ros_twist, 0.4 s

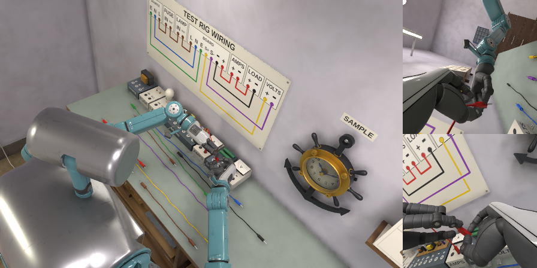R 595 30 166, 24 92 -32, 97 -26 0, 1, tips 18 34 106, 19 56 108, 6 44 65. L 586 44 200, 40 -59 -71, 21 81 -55, 13, tips 15 -27 125, 15 -66 126, 6 -44 74. Base. Camera -49 -419 1136, 52 44 -73, 74 -65 13

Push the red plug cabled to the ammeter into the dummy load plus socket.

right_twist: {linear: {x: 0.000, y: 0.000, z: 0.000}, angular: {x: 0.00, y: 0.00, z: 0.00}}
right_gripper: {position: 0.000}
right_thumb: {thumb_x: 0.000, thumb_y: 0.000, thumb_z: 0.000}
right_index: {index_x: 0.000, index_y: 0.000, index_z: 0.000}
right_middle: {middle_x: 0.000, middle_y: 0.000, middle_z: 0.000}
left_twist: {linear: {x: 0.011, y: -0.020, z: -0.020}, angular: {x: 0.00, y: 0.00, z: 0.00}}
left_gripper: {position: 0.014}
left_thumb: {thumb_x: 0.000, thumb_y: 0.000, thumb_z: 0.000}
left_index: {index_x: 0.000, index_y: 0.000, index_z: 0.000}
left_middle: {middle_x: 0.000, middle_y: 0.000, middle_z: 0.000}
cmd_vel: {linear: {x: 0.000, y: 0.000}, angular: {z: 0.000}}
